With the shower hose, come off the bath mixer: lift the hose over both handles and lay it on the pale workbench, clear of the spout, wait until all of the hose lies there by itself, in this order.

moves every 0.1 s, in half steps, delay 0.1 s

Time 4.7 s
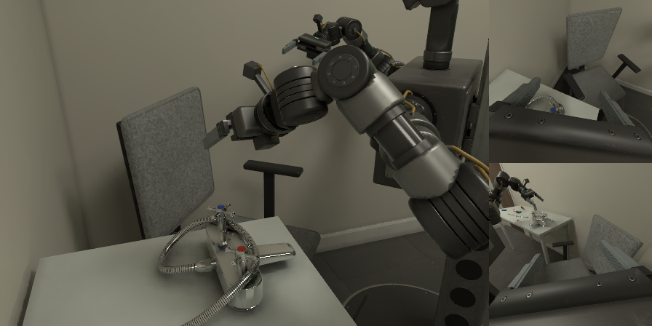C524 R539561615440523424421476556110e630586670 L490573440449557564583513554110e569571372

L532526391486498491500
L531522394488498492500
L530522403487500494500
L524520422491500495500e542458512
L516514446493500496500e534452513
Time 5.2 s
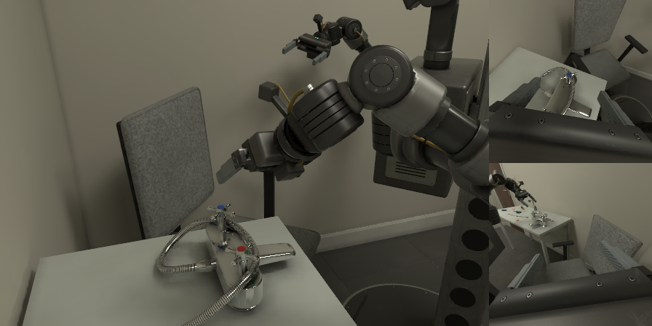C524 R539561615439523424421476556110e630586670 L497578416452565559584514553110e588561373

L509506473
hold
hold
L498502499
hold
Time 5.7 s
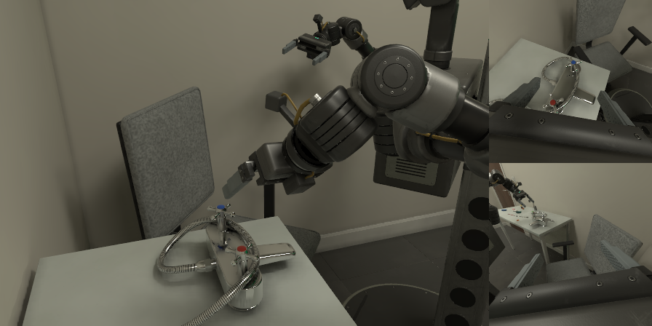C524 R539561615439523424421476556110e630586670 L501580407454569556584514552110e593555375

L498510506495500503486
L499526516489504507500
L499546529482510511465
L496560537476514515500
L496568543473514518460
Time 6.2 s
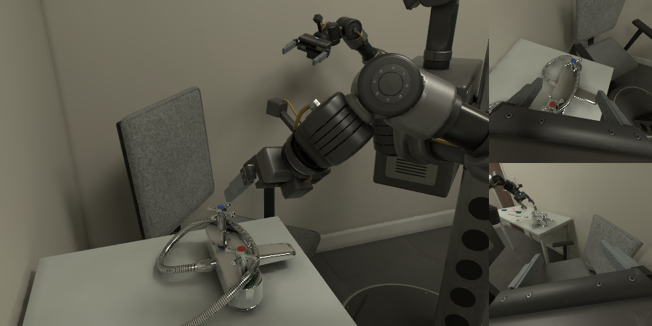C524 R539561615440523424421476556110e630586670 L500585410453570553585521549095e593558374

L496570543473514518500
L494572544473514518472
L487576544475514517500
L480570542481510513494
L477558532489506507500
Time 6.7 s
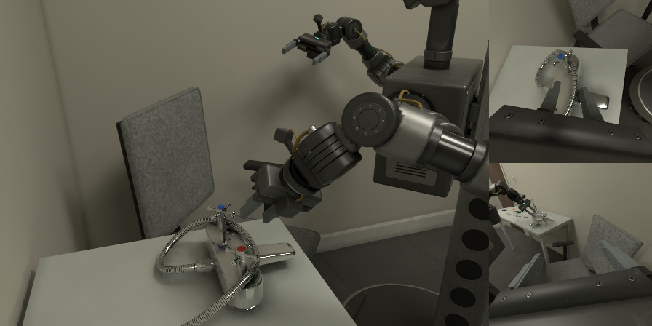C524 R539561615439523424421476556110e630586670 L498602420447574542585543531038e593567373

L475546525e461524496
L474540521e461526496
L478528516e470518494
L487516508
L495506503
